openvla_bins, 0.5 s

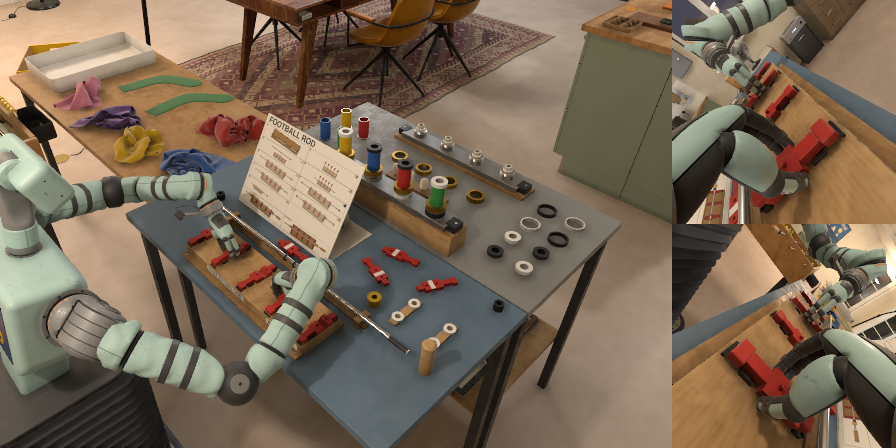R -132 189 1411, -6 68 73, -72 -53 44, 27, tips 14 17 104, 17 57 105, 4 57 106. L -298 80 1542, 12 80 58, -68 -36 64, 28, tips 13 -18 105, 17 -58 105, 4 -58 106. Base. Camera 1089, 0 -77 -64

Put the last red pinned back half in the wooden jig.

129 130 128 122 127 128 39 127 128 128 128 128 128 128 128 128 127 128 131 128 124 133 41 128 128 128 128 128 128 128 128 128 128 128 128
